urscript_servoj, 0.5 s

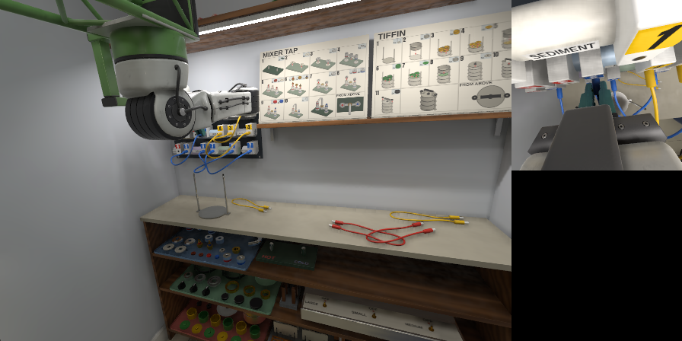R joints 13 93 -85 105 60 -95 90, 899 280 379, 56 0 -83, 0 -100 0, 14. Torso joints 460. Base. Camera -93 -369 476, 90 34 -26, 34 -94 -7
servoj([0.2301, 1.6212, -1.4836, 1.8406, 1.0521, -1.6575, 1.5684])
rq_move(218)
set_torso([0.460])
set_base([0.000, 0.000, 0.0000])

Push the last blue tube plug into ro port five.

servoj([0.2315, 1.6155, -1.5025, 1.8687, 0.9925, -1.6627, 1.6023])
rq_move(255)
set_base([0.001, 0.000, -0.0016])
